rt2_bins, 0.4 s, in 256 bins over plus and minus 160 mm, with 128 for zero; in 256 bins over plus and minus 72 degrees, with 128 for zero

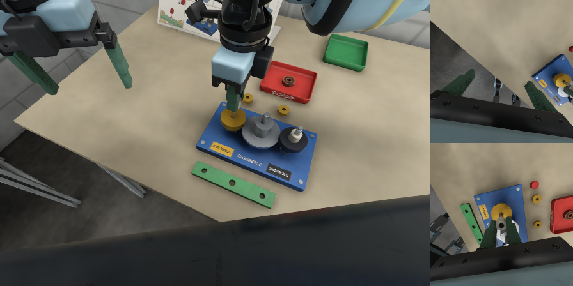R 456 -81 125, 0 -1 -100, 85 -53 1, 21. L 469 165 185, 0 0 -100, 0 -100 0, 110. Camera 201 -8 408, 50 -6 -86, -13 -99 0

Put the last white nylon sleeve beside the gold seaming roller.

0 128 128 100 128 128 128 232 128 128 128 128 128 128 0
